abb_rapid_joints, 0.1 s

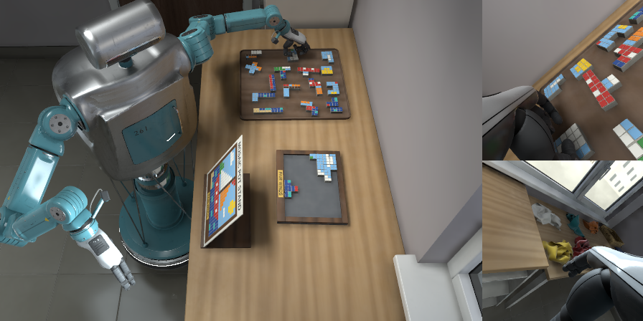R joints 48 56 -13 124 56 -102 36, 474 -329 230, 0 0 -100, 100 0 0, 96, tips 15 -12 123, 21 106 124, 4 106 125. L joints -50 29 76 87 66 -54 -6, 51 745 27, 0 0 -100, -57 -82 0, 16, tips 17 -25 106, 17 -69 108, 6 -43 74. Torso joints 288. Base. Camera 1015 -354 1299, -45 36 -82, 65 76 -2
T_ROB_R: MoveAbsJ [47.6,55.8,-12.9,124.5,56.3,-101.5,35.7], vmax, fine, tool0;
T_ROB_R: g_MoveTo 96.0;
T_ROB_R: Set_thumb [15.0,-12.0,123.1];
T_ROB_R: Set_index [21.2,105.6,124.3];
T_ROB_R: Set_middle [4.0,106.3,125.3];
T_ROB_L: MoveAbsJ [-50.0,29.3,75.9,87.3,66.0,-54.4,-5.7], vmax, fine, tool0;
T_ROB_L: g_MoveTo 16.5;
T_ROB_L: Set_thumb [17.4,-24.9,106.0];
T_ROB_L: Set_index [17.1,-69.3,107.6];
T_ROB_L: Set_middle [6.5,-43.3,74.4];
Set_torso [288.4];
Set_base [0.0,0.0,0.0];

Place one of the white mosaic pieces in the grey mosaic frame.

T_ROB_R: MoveAbsJ [47.7,55.8,-13.0,124.5,56.3,-101.6,35.7], vmax, fine, tool0;
T_ROB_L: MoveAbsJ [-49.8,29.8,76.2,83.8,67.6,-53.4,-9.2], vmax, fine, tool0;
T_ROB_L: g_MoveTo 16.7;
T_ROB_L: Set_thumb [17.5,-24.8,106.0];
T_ROB_L: Set_index [17.1,-69.5,107.6];
T_ROB_L: Set_middle [6.0,-43.3,74.3];
Set_base [-0.1,0.0,0.0];
